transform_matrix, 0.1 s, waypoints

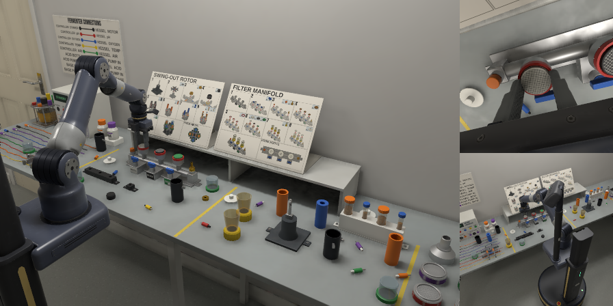R 590 151 122, 0 0 -100, -1 -100 0, 38. Base. Camera -588 -1071 853, 76 48 -43, 53 -85 -1
matrix: 1.000 -0.011 0.004 0.590 -0.011 -1.000 -0.001 0.151 0.004 0.001 -1.000 0.122; gripper: 0.038
base: 0.000 0.000 0.000

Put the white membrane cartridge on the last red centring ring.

matrix: 1.000 -0.011 0.003 0.590 -0.011 -1.000 -0.001 0.151 0.003 0.001 -1.000 0.122; gripper: 0.053
